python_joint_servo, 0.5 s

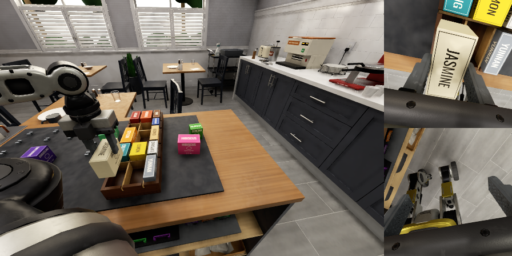R joints 119 55 -88 130 -61 98 -102, 291 -179 266, 0 0 -100, 0 -100 0, 110. L joints 67 123 -63 134 104 -87 58, 201 433 179, 0 0 -100, 70 -72 0, 46. Torso joints 440. Base. Head 35 35. Camera 112 51 469, 66 47 -58, 58 -81 0
right.servo_j([2.075, 0.953, -1.542, 2.275, -1.059, 1.708, -1.779])
right.gripper.move(0.110)
left.servo_j([1.174, 2.152, -1.103, 2.344, 1.813, -1.514, 1.009])
left.gripper.move(0.046)
torso.move(0.440)
base.move(0.000, 0.000, 0.000)
head.move(0.618, 0.619)

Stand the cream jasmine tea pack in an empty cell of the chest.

left.servo_j([1.153, 2.138, -1.155, 2.349, 1.766, -1.457, 1.019])
left.gripper.move(0.044)
